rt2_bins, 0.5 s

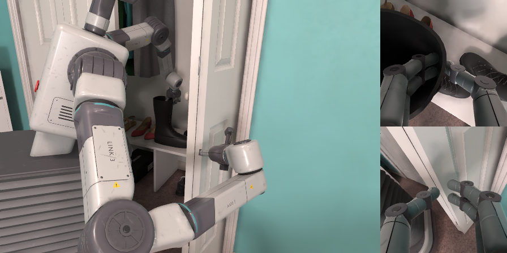R 473 -178 747, 5 90 -44, 96 -16 -22, 10, tips 0 -14 146, 12 13 147, -12 13 147. L 651 717 660, 18 61 -77, 96 -30 -1, 4, tips 0 6 144, 12 -14 146, -12 -16 146. Camera 87 -883 1153, 37 86 -36, 92 -38 5

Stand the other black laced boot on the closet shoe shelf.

0 128 127 128 128 128 128 233 128 128 128 128 128 128 128 128 128 133 128 127 128 128 128 255 128 128 128 128 128 128 128 128 128
